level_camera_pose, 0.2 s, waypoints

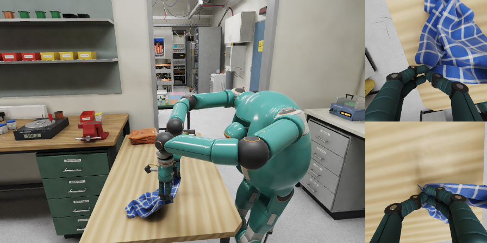R -37 537 830, 0 100 0, -9 0 -100, 0, tips 0 -5 142, 12 7 144, -12 6 144. L -68 538 679, 0 100 1, 20 -1 98, 0, tips 0 7 142, 12 -6 144, -12 -6 144. Base. Camera 668, -1 32 95, 100 2 0
R491634458500600500491500400000t500500500i500500500m500500500 L483634420500600501520499598000t500500500i500500500m500500500 B500500500

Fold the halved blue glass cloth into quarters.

R490631460500600500491500400000t500522486i500482490m500481490 L483631421500600501518499598000t500477485i500518490m500519490
